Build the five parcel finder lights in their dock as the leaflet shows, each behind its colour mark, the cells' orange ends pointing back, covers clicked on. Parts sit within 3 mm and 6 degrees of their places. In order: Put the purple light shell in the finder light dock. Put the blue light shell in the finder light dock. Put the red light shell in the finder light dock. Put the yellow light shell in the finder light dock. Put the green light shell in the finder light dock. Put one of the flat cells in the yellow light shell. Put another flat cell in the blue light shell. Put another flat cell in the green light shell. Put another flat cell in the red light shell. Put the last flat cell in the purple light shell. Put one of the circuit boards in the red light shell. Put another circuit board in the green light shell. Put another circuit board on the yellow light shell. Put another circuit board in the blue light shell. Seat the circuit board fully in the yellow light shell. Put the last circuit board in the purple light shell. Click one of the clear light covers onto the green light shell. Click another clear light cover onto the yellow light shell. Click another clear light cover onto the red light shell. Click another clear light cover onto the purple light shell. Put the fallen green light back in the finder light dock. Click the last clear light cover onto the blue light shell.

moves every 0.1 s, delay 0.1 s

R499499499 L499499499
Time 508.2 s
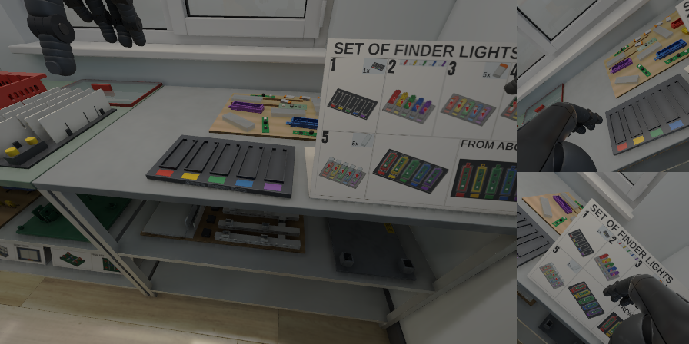C541 R568522292500600500499500600096t515488623i521606624m504606625r487607622l472604602e615501211 L463514309500600500501500400096t515512623i521394624m504394625r487393622l472396602e400507258 E499518

R499497498 L499497498
R500491497501500500500e499492497 L500491497501500500500e502499504
R500485496e499484494 L500485496e503495506
R499480496e498476493 L500480495e503489504
R499477497e497471494 L499477496e504485502
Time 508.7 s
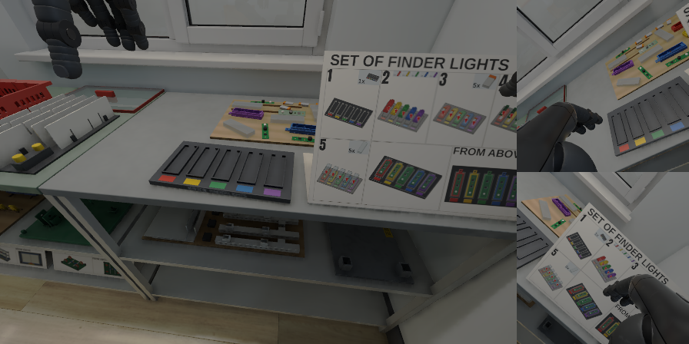C539 R568523296500600501499499600096t515488623i521606624m504606625r487607622l472604602e614502212 L463515312500600501501501400096t515512623i521394624m504394625r487393622l472396602e401510263 E499518

R499474498501500500500e496468494 L499474498501500500500e505483501
R500472499e496467494 L499472499e506481500
R500473499e496468495 L500473499e505480498
R500476499e496470496 L500476499e504480497
R499478499e497471496 L499478500e503481496
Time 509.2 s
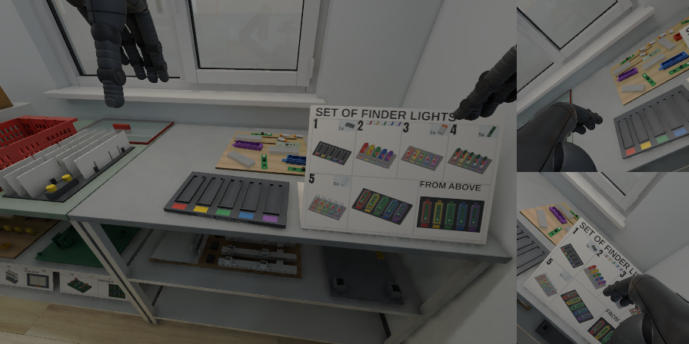C534 R567527307500600501499499600096t515488623i521606624m504606625r487607622l472604602e612503221 L463519323500600502501502400096t515512623i521394624m504394625r487393622l472396602e404518274 E499518

R499478499e497471496 L499478499e503481496
R499478499e497471496 L499479499e503481496
R499477499e497471496 L499478499e503480496
R500477499e497471497 L499477500e504480496
R500477500e497472498 L500477500e504480496
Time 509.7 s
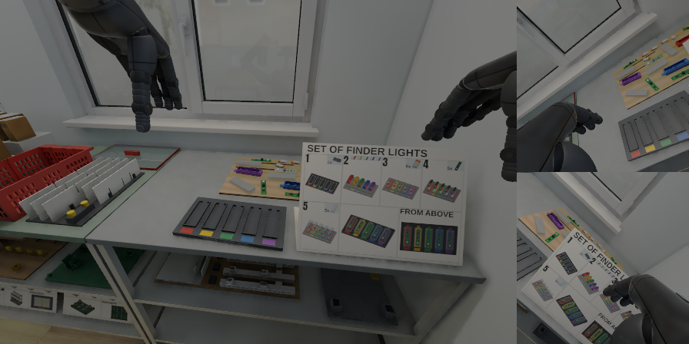C529 R567532318500600501499499600096t515488623i521606624m504606625r487607622l472604602e611505230 L462524334500600502501502400096t515512623i521394624m504394625r487393622l472396602e405524283 E499518

R499478500e497473498 L500479500e504481496
R499478500500500500500e497473498 L499478500e504481497
R499478499e497474498 L499478499e504481497
R499479499e498475498 L499479499500500500500e504482497
R499479499e498475499 L499480500e504482497
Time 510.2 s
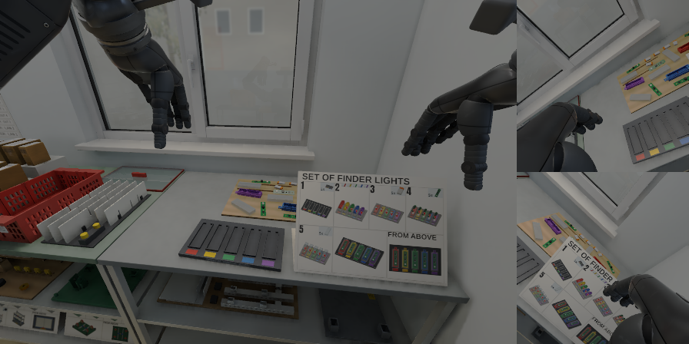C525 R567536327500600501499499600096t515488623i521606624m504606625r487607622l472604602e609505238 L462527343500600501501501400096t515512623i521394624m504394625r487393622l472396602e407528290 E499518

R500478500e497474499 L499479500e504481498
R499477500500500500500e497474499 L499478500500500500500e505481498
R499477500e497475500 L499478500e506482499
R499477500e498476500 L500478500e506483499
R500479500e498477500 L500479500500500500500e505483500
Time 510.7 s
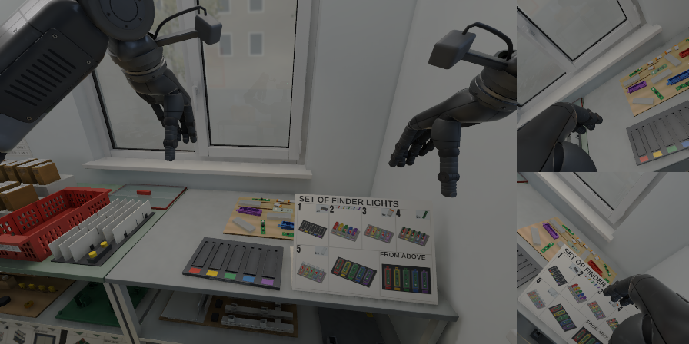C522 R567538335500600501499499600096t515488623i521606624m504606625r487607622l472604602e608506245 L462530351500600501501501400096t515512623i521394624m504394625r487393622l472396602e410532297 E499518

R500481500500500500500e499478501 L499480500e505485500
R499484500e500479501 L499485500499500500500e504488501
R499488500e500483501 L499489500e503492502
R499493500500500500500e500490501 L499494501e504498503
R500498500e500498502 Le503503503
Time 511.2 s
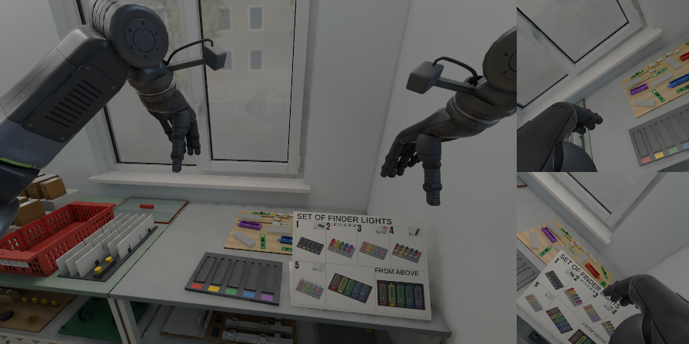C520 R567542341500600500499500600096t515488623i521606624m504606625r487607622l472604602e608507250 L462534357500600500501500400096t515512623i521394624m504394625r487393622l472396602e411537302 E499518

Re500500502
R499498499500500500500
hold
hold
hold
B502499506
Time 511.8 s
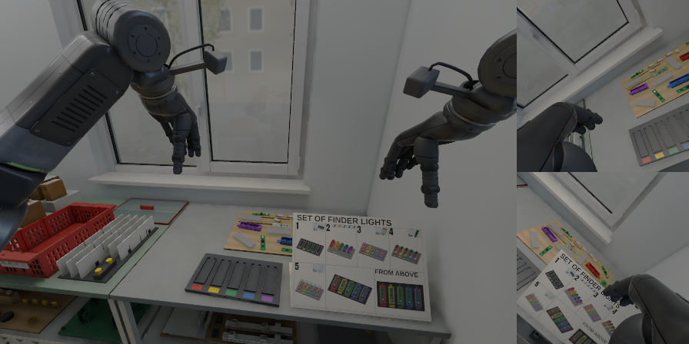C520 R567542341500600500499500600096t515488623i521606624m504606625r487607622l472604602e608507250 L462534357500600500501500400096t515512623i521394624m504394625r487393622l472396602e412538303 E499518

B505498517
B508496529
B510495540
B513493550
B516492559
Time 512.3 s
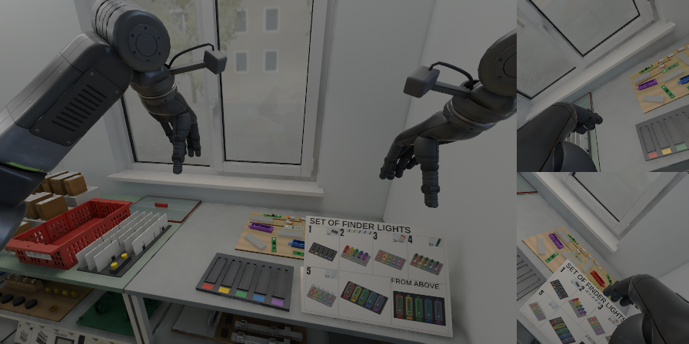C520 R567542341500600500499500600096t515488623i521606624m504606625r487607622l472604602e608507253 L462534357500600500501500400096t515512623i521394624m504394625r487393622l472396602e411538302 E499518

B518492566
B520491571
B520491574
B521491576
B521491575
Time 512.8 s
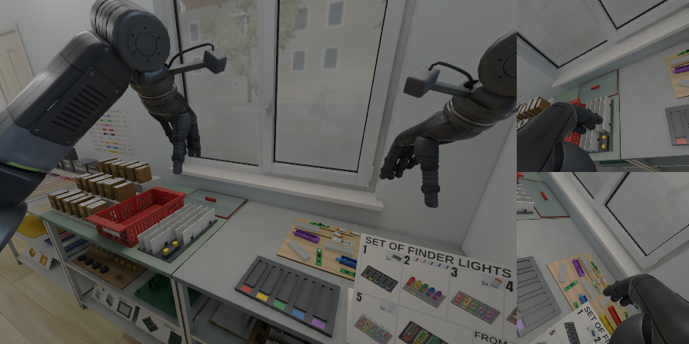C520 R567542341500600500499500600096t515488623i521606624m504606625r487607622l472604602e607507254 L462534357500600500501500400096t515512623i521394624m504394625r487393622l472396602e410538301 E499518

B520491573
B518491568
B517492563
B515493554
B512494546
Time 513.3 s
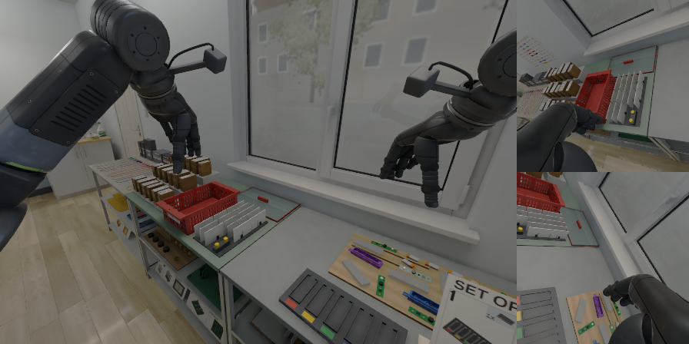C520 R567542341500600500499500600096t515488623i521606624m504606625r487607622l472604602e608507250 L462534357500600500501500400096t515512623i521394624m504394625r487393622l472396602e412538302 E499518

B509495534
B506497523
B503499511
B501498506
R499498498 B500495512
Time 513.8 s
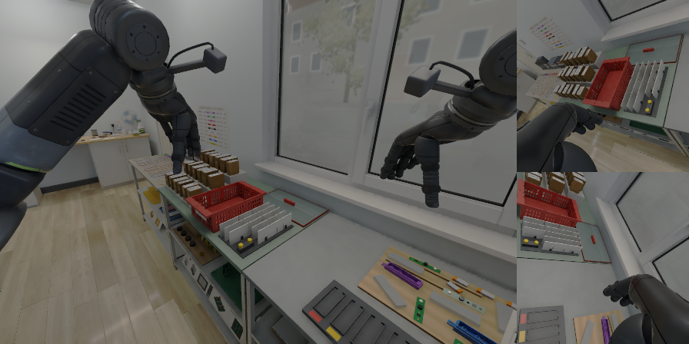C520 R567542340500600500499500600096t515488623i521606624m504606625r487607622l472604602e608507249 L462534356500600500501500400096t515512623i521394624m504394625r487393622l472396602e412538302 E499518

B500491525
B501486537
B502482547
B503479556
B503476564
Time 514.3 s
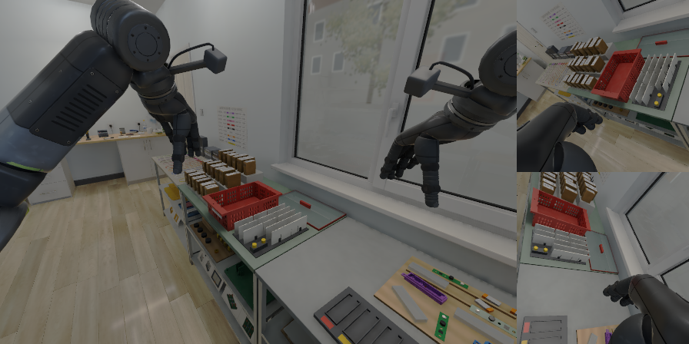C520 R567542341500600500499500600096t515488623i521606624m504606625r487607622l472604602e608507250 L462534357500600500501500400096t515512623i521394624m504394625r487393622l472396602e412538303 E499518

B503473571
B503472574
B503472575
B504472576
B504473574
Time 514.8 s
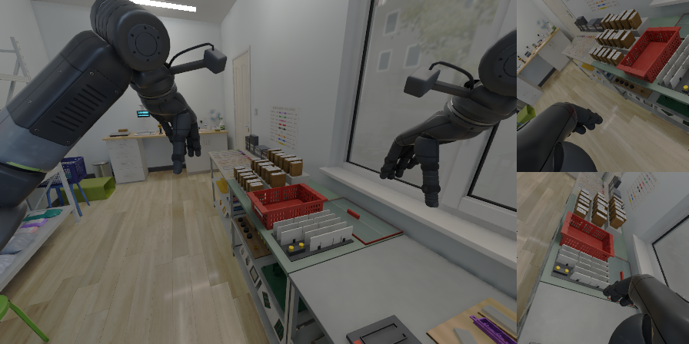C520 R567542341500600500499500600096t515488623i521606624m504606625r487607622l472604602e609507254 L462534357500600500501500400096t515512623i521394624m504394625r487393622l472396602e411538300 E499518

B503475569
B503477563
B502479556
B501482547
B501486536
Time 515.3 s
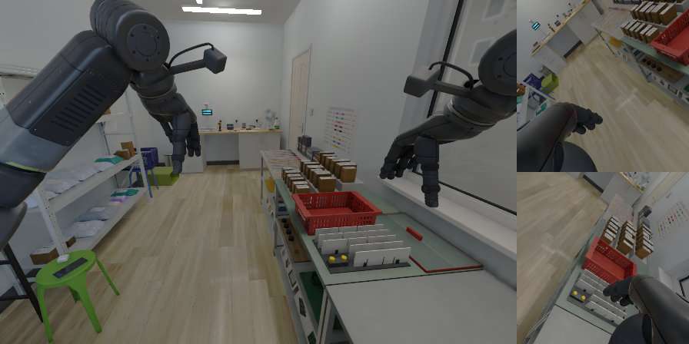C520 R567542341500600500499500600096t515488623i521606624m504606625r487607622l472604602e608507251 L462534357500600500501500400096t515512623i521394624m504394625r487393622l472396602e411538301 E499518

B501491524
B501496512
hold
hold
hold
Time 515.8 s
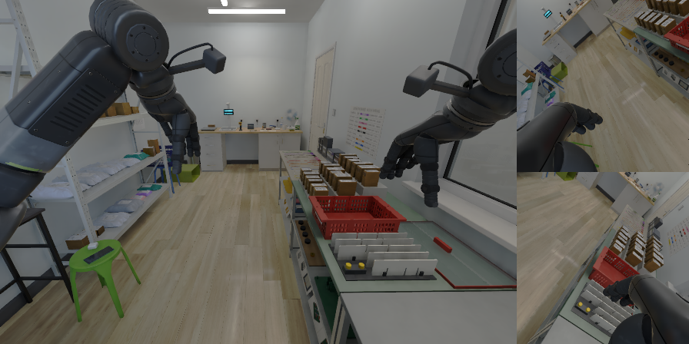C520 R567542341500600500499500600096t515488623i521606624m504606625r487607622l472604602e608507250 L462534357500600500501500400096t515512623i521394624m504394625r487393622l472396602e411538302 E499518

hold
hold
hold
hold
hold
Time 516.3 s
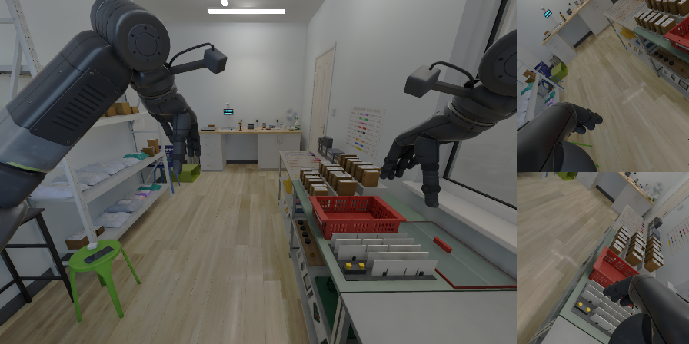C520 R567542341500600500499500600096t515488623i521606624m504606625r487607622l472604602e608507250 L462534357500600500501500400096t515512623i521394624m504394625r487393622l472396602e412538302 E499518

E498501
E484506
E458515
E427526
E397537
E372547
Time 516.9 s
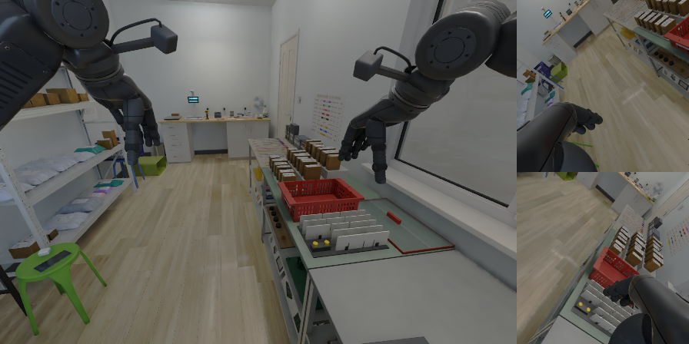C526 R536540355500600500473500596096t515488623i521606624m504606625r487607622l472604602e599505278 L430532343500600500527500404096t515512623i521394624m504394625r487393622l472396602e396536277 E484523

E354553
E346556
E348555
E360551
E380544
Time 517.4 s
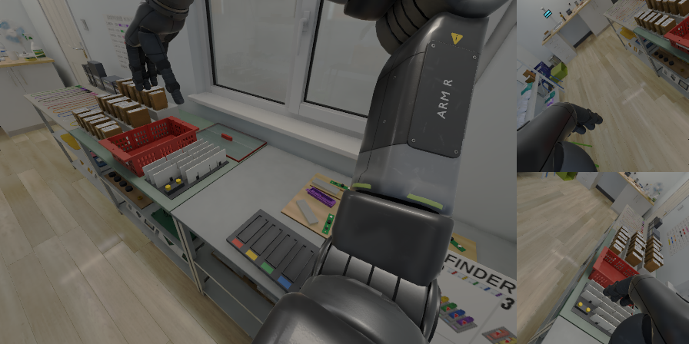C541 R435535344500600500412500547096t515488623i521606624m504606625r487607622l472604602e535500336 L371527260500600500588500453096t515512623i521394624m504394625r487393622l472396602e394531190 E438540

E408534
E442521
hold
hold
hold
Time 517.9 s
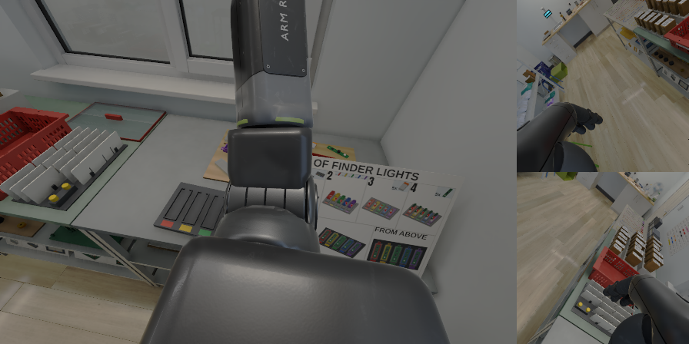C547 R402533318500600500401500515096t515488623i521606624m504606625r487607622l472604602e498498343 L369525217500600500599500485096t515512623i521394624m504394625r487393622l472396602e414529158 E419547

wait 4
Rm500497500
Ri498500500m500480498r500487501l500497502
Ri496500500m501453483r500460494l502476507
Ri495500500m502444459r502439468l506444494
Rm502461454r503449451l507439465
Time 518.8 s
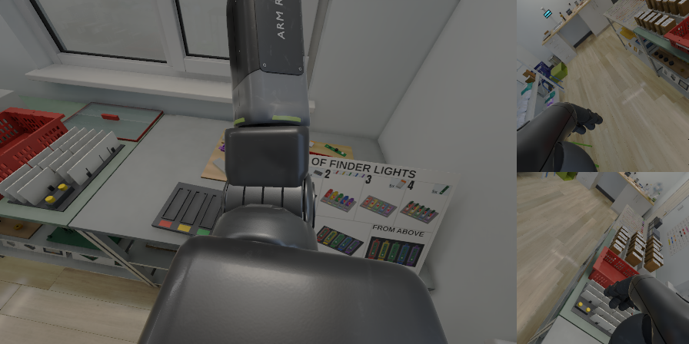C547 R402533318500600500401500515080t515488623i517606624m505559607r487564614l474576609e498498343 L369525217500600500599500485096t515512623i521394624m504394625r487393622l472396602e414529158 E419547

Ri498500500m501485467r502476453l504462454
Rr501496474l501491465
Rl500500488
Rt500501500i500499500l501501495
R506502505501505500500t500506501i500493501e503502502
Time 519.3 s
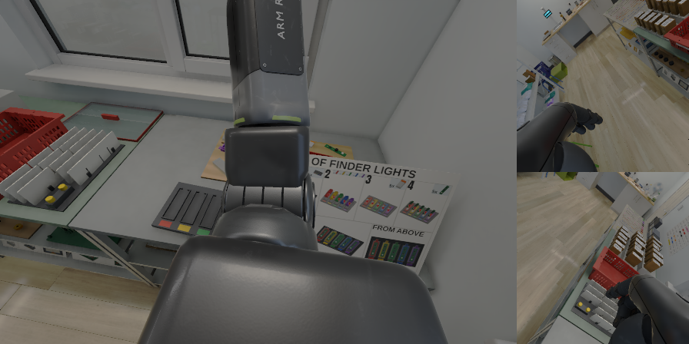C547 R402533318500600500401500515072t515488623i516605624m506544575r490540567l478538562e498498343 L369525217500600500599500485096t515512623i521394624m504394625r487393622l472396602e414529158 E419547

R512507513503513499500t500512501i500489501e507504505
R520512522505522499500t500515501i500486501e511504505
R525517530506528498500t500513500i500486500e512505506
R530521536507532497500t500512500i500487500e513502503
R533524541507535495500t500514500i500487500
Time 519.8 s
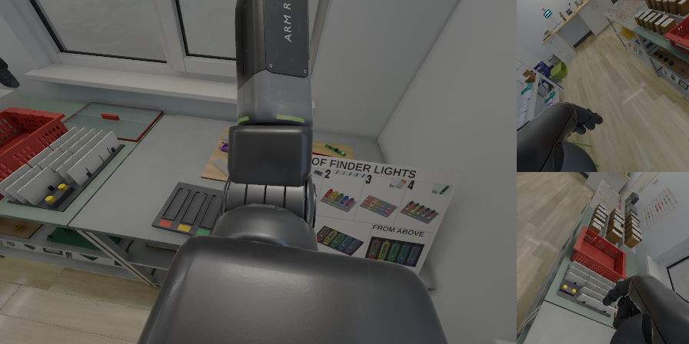C547 R410539328503600506412500547045t515505624i516587625m506544575r490540566l479539560e504500346 L369525217500600500599500485096t515512623i521394624m504394625r487393622l472396602e414529158 E419547

R535526543506536494500t500508500i500494500r500500499l500500499
R535527545506535494500t500499500i500499500e505508507
R535528545505532494500t500502500i500498500e503514513
R534530546504530493500
R534531545503528493500r500500501e506505505
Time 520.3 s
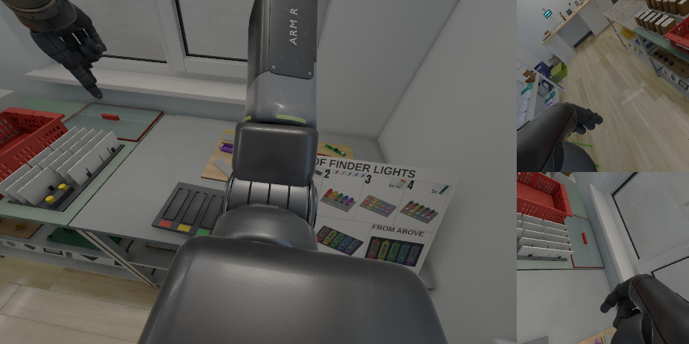C547 R428553351517598509453500588032t515514624i516578625m506544574r490540565l479539559e508504349 L369525217500600500599500485096t515512623i521394624m504394625r487393622l472396602e414529158 E419547

R535531544503526494500t500506499i500494499r500500501e506506505
R535531543502524494500t501518497i501481497m501500497r500500498l500501498
R535533544502522495500t499500500i499500500m501500500r500499500l500500501
R534535544501520495500t499496501i499506501m500500501r500500501l500500501
R533536543501518495500r500500501
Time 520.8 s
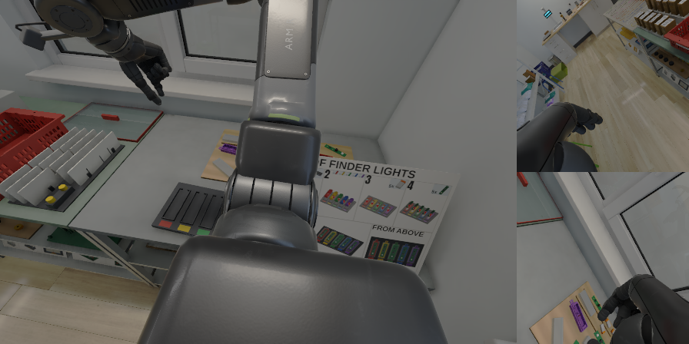C547 R446570374528596501494500600018t515524623i516569625m507544573r490540565l478539559e512511354 L368525217500600500599500485096t515512623i521394624m504394625r487393622l472396602e413529158 E419547

R532537541500516496500
R532538540500514497500t501499500
R531540539500512497500e505517509
R531542538500511497500
R530544536501509498500
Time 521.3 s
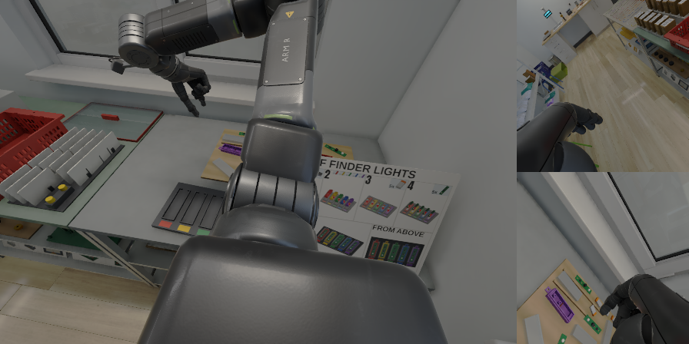C547 R463593396534594492522501598027t515518624i515576625m506544575r490540566l478539560e515521360 L368525217500600500599500485096t515512623i521394624m504394625r487393622l472396602e413529158 E419547

R528546534501507498500
R526549532500505498500
R524552530500504499500
R520554525500503500500
R517557521501502500500
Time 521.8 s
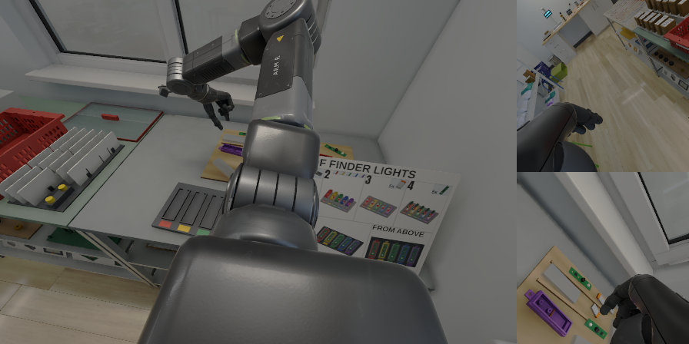C548 R475616411535593488531501595027t515518624i515576625m506544575r490540566l478539560e515535365 L368525217500600500599500485096t515512623i521394624m504394625r487393622l472396602e413529158 E419547

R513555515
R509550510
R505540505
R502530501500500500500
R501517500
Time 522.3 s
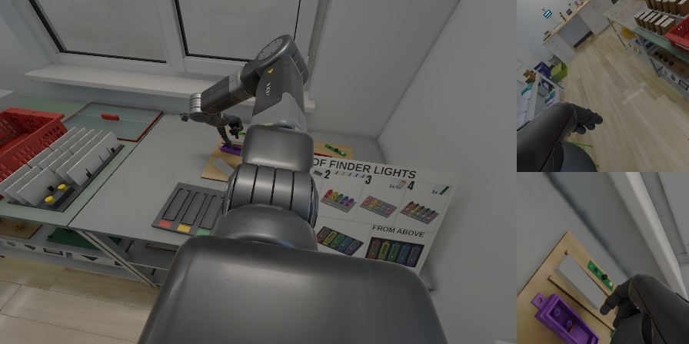C548 R480641417535593488532500595027t515518624i515576625m506544575r490540566l478539560e514552368 L368525216500600500599500485096t515512623i521394624m504394625r487393622l472396602e413529157 E419547

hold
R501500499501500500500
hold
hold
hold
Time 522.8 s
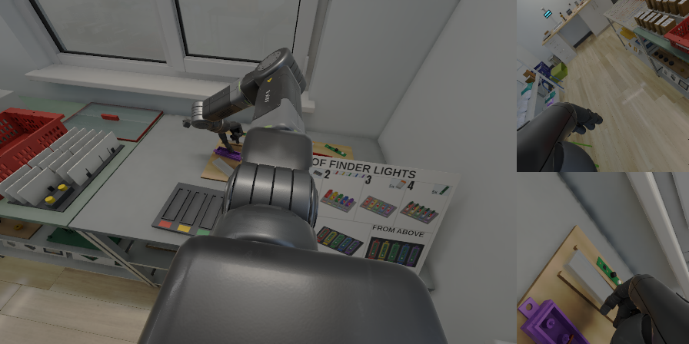C548 R480645417535593488532500595027t515518624i515576625m506544575r490540566l478539560e513554368 L368525216500600500599500485096t515512623i521394624m504394625r487393622l472396602e413529157 E419547

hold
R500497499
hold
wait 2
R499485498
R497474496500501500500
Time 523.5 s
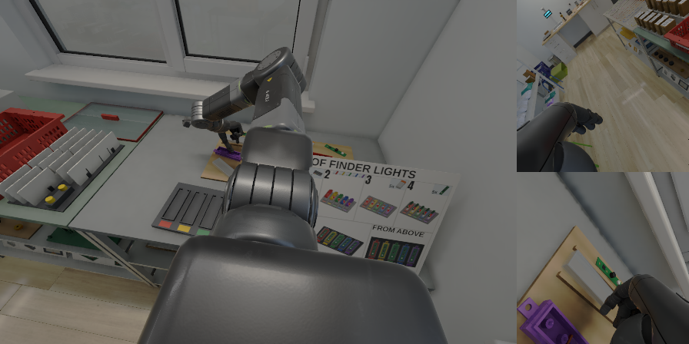C548 R480644417535593488532500595027t515518624i515576625m506544575r490540566l478539560e514552368 L368525216500600500599500485096t515512623i521394624m504394625r487393622l472396602e413529158 E419547

R489481489500504500500
R482498482500507500500
R486514486
R494519494500502500500
R499514498
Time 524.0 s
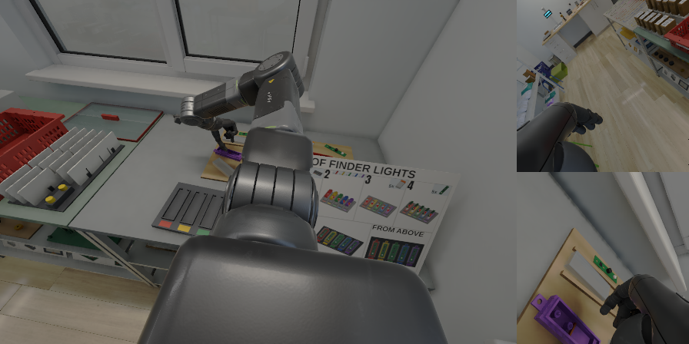C547 R475641412534593486538500592027t515518624i515576625m506544575r490540566l478539560e513560369 L368525217500600500599500485096t515512623i521394624m504394625r487393622l472396602e413529158 E419547

hold
hold
hold
hold
R500503499
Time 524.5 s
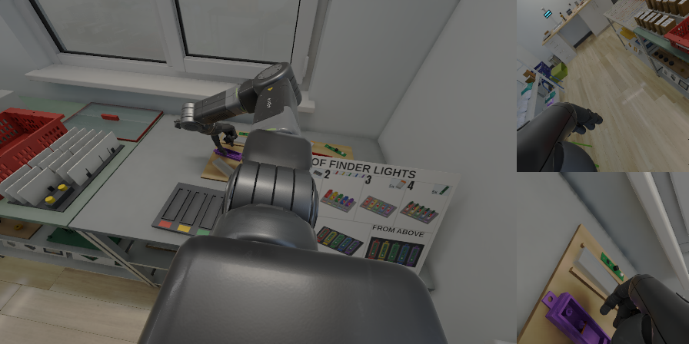C547 R474644412534593486539500592027t515518624i515576625m506544575r490540566l478539560e513561369 L368525216500600500599500485096t515512623i521394624m504394625r487393622l472396602e413529158 E419547

R500507500
R500509499
R500508499
R500507499
R500504499
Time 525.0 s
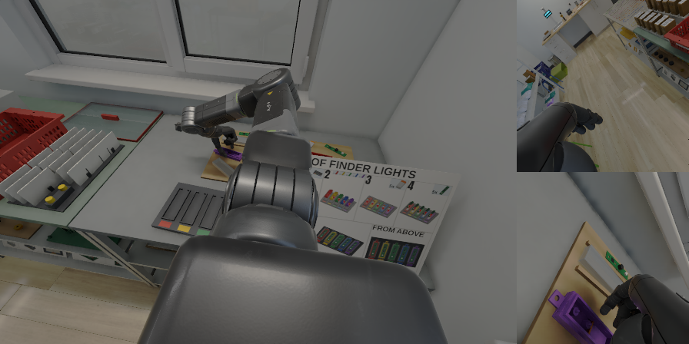C548 R474648412534593486539500592027t515518624i515576625m506544575r490540566l478539560e513565368 L368525217500600500599500485096t515512623i521394624m504394625r487393622l472396602e413529158 E419547

R500502499
R500501499
hold
hold
Rt500503500i500497500
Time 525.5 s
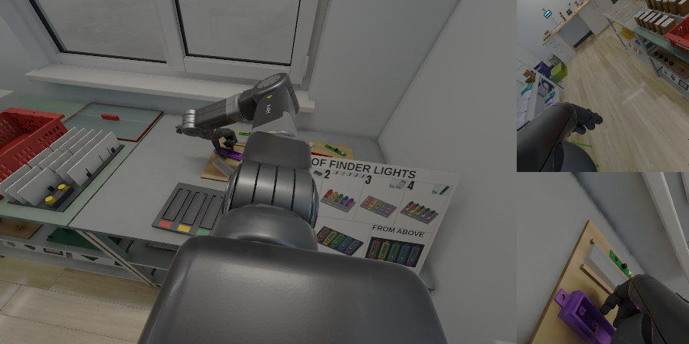C548 R474649412534593486539500592027t515518624i515576625m506544575r490540566l478539560e513567368 L368525216500600500599500485096t515512623i521394624m504394625r487393622l472396602e413529158 E419547

Rt500505500i500495500
Rt500505500i500495500
R501499499t500504500i500495500
Rt500504500i500495500
Rt500502499i500497499
Rt500508498i501491498m500500498r500500498l501500498
Rt501514496i502486496m500500497r500500497
Rt501516496i502485496m500500497r500500497l501500497
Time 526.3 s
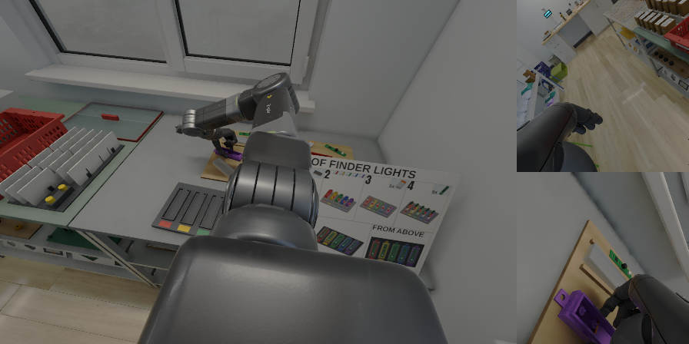C548 R474650412534593486538500592018t515524624i515570625m506544572r490540564l479539558e513566368 L368525216500600500599500485096t515512623i521394624m504394625r487393622l472396602e413529158 E419547

Rm500500497r500500497
Rt501515497m500500497r500500497l501500497
Rm500500497r500500497
Rm500500497r500500497l500500498
Rm500500497r500500497l500500498
R500491499
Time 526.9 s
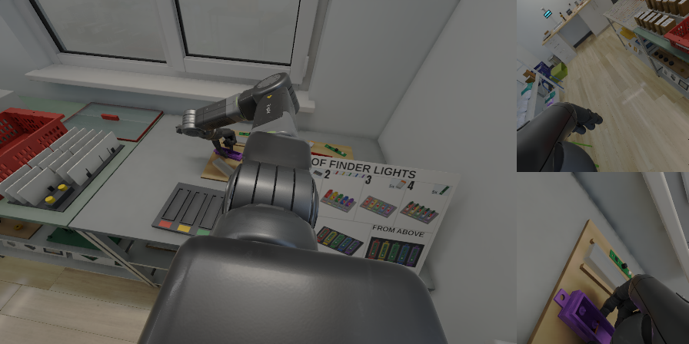C548 R474650412534593486538500592018t515524624i515570625m506544567r490540559l479539554e513566368 L368525216500600500599500485096t515512623i521394624m504394625r487393622l472396602e413529158 E419547

R500478499500501500500m500500497r500501498l500501498
R503468492500508500500
R508466480500519500500
R512473468499529500500m500501498r499501499l500501499
R514483460499536499500
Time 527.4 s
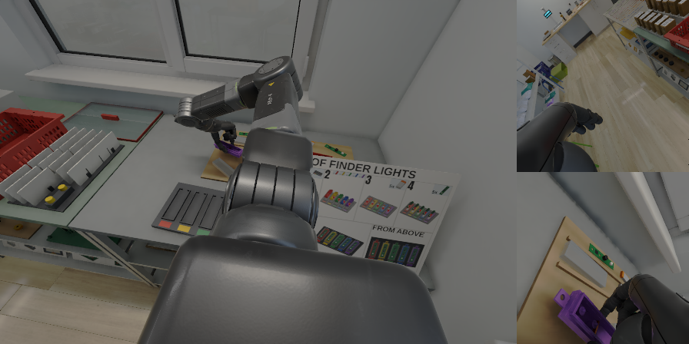C547 R477637405529593478559500581018t515524624i515569625m506544564r490541557l479540552e513556369 L368525216500600500599500485096t515512623i521394624m504394625r487393622l472396602e413529158 E419547

R516492454499538499500
R518497450500539500500r500502499l500501499
R520498445500539500500
R521498440499539500500
R522498436499536499500
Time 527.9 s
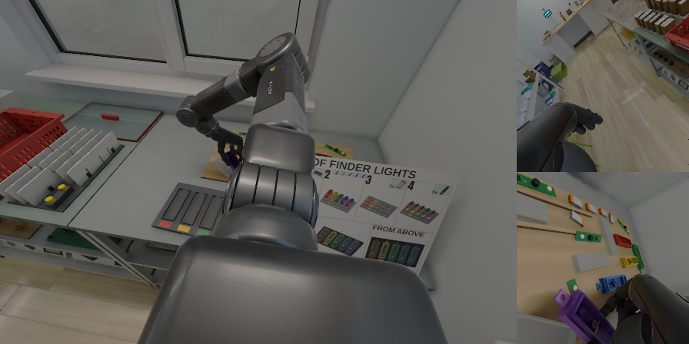C548 R485635378509593465596500526019t515524624i515569625m506545563r490543556l478542551e515544367 L368525216500600500599500485096t515512623i521394624m504394625r487393622l472396602e413529158 E419547

R523498435499531499500
R523498434499526500500
R522498434499522500500
R519502440499516500500e502480492
R516507450499510500500e487483495
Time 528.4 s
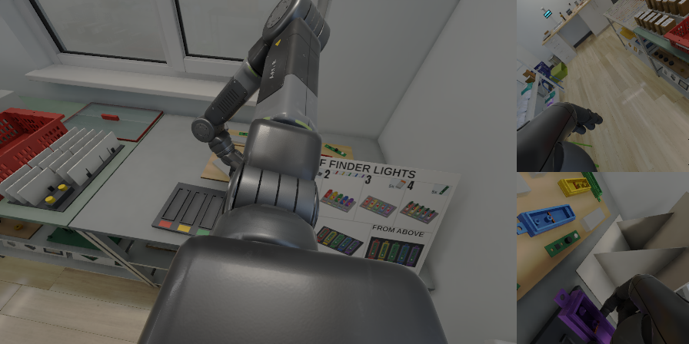C547 R496636344493593464598500482019t515524624i515569625m506545563r490543556l478542551e517528363 L368525217500600500599500485096t515512623i521394624m504394625r487393622l472396602e413529158 E419547

R512512461499506500500e470485497
R507517476499503500500e467496501
R503519489e475507504
R501513496e487508504
hold
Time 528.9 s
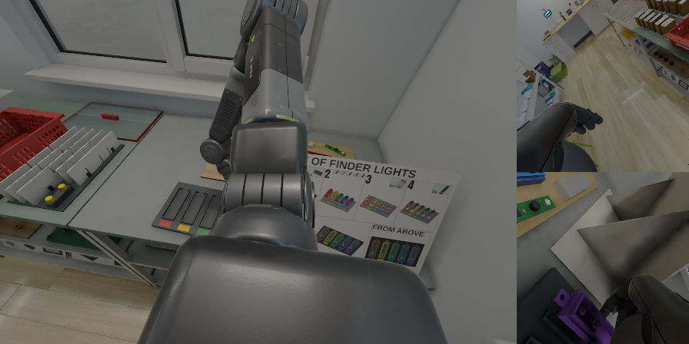C547 R499643335492593464598500478019t515524624i515569625m506545563r490543556l478542551e506527363 L369525217500600500599500485096t515512623i521394624m504394625r487393622l472396602e414529158 E419547

hold
hold
hold
R499500500
R498501501
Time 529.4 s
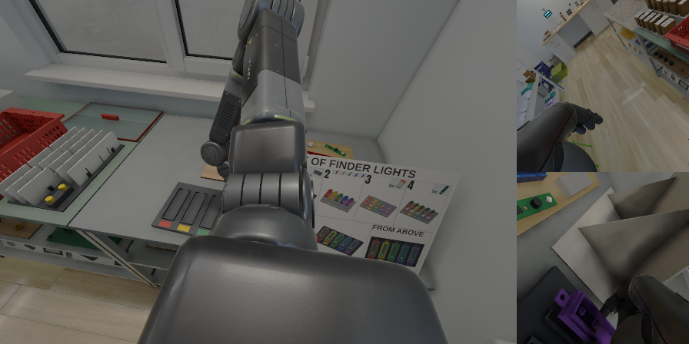C547 R498644335492593464598500478019t515524624i515569625m506545563r490543556l478542551e505527363 L369525217500600500599500485096t515512623i521394624m504394625r487393622l472396602e413529158 E419547

R499504501500501500500
R500506500e496505502
R500506499e494505502
R500505499e495504502
R500503499e498503501
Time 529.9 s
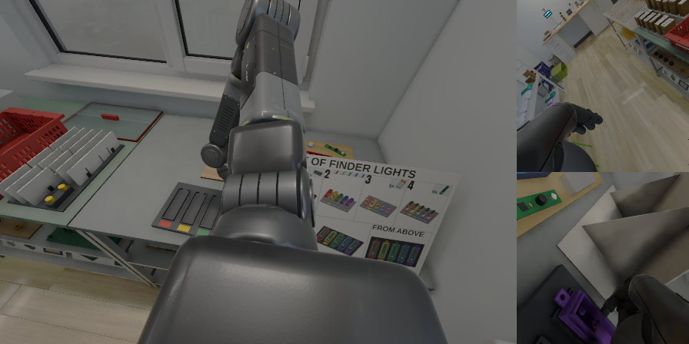C547 R498647336492593464597500478019t515524624i515569625m506545563r490543556l478542551e504530364 L369525217500600500599500485096t515512623i521394624m504394625r487393622l472396602e413529158 E419547

R500502499e499502501
hold
hold
hold
hold
Rt502512498i501489498
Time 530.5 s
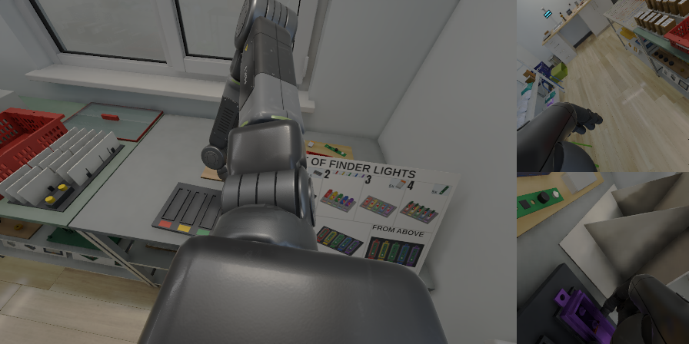C547 R498647336492593464597500478019t515524624i515569625m506545563r490543556l478542551e503531364 L368525217500600500599500485096t515512623i521394624m504394625r487393622l472396602e413529158 E419547

Rt500504499i500496499
Rt500499500i500501500
Rt500499500i500501500
Rt500498500i500502500
Rt500498500i500502500
Rt500496500i500504500
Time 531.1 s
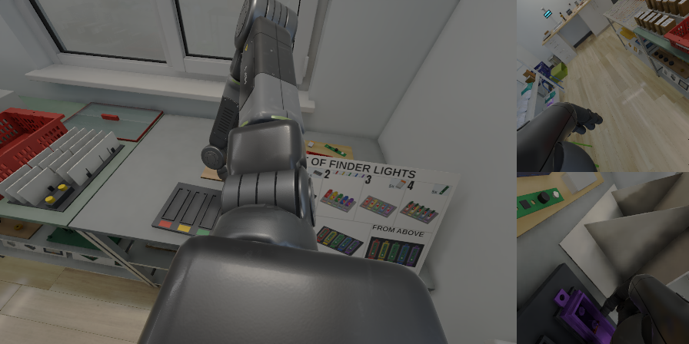C547 R498647336492593464597500478022t515521624i515572625m506545563r490543556l478542551e503531364 L368525217500600500599500485096t515512623i521394624m504394625r487393622l472396602e413529158 E419547

Ri500503500m500499502r500499502l500499501
Rm500499506r500498504l500498504
Ri500501500r500499503l501497504
R500497499m500500506r500499506l501499505
R500485499m500500506
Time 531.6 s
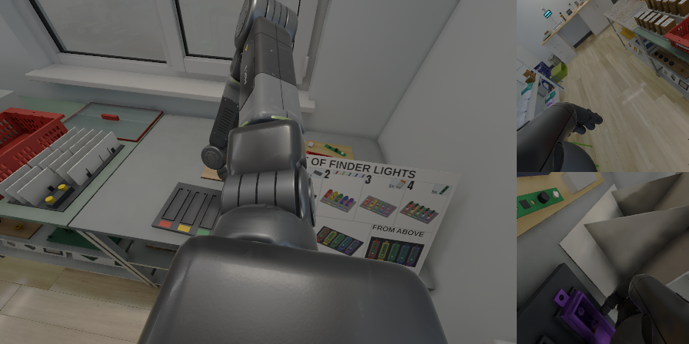C547 R498647336492593464597500478027t515518624i515576625m506544569r490541560l478539555e503530364 L368525217500600500599500485096t515512623i521394624m504394625r487393622l472396602e413529158 E419547

R499472503500498500500r500500504l500500502
R495469519500489500500m500500503r500500502l500500502
R490474538500478500500r500500502
R490485554500469500500l501500502
R494494559500464500500
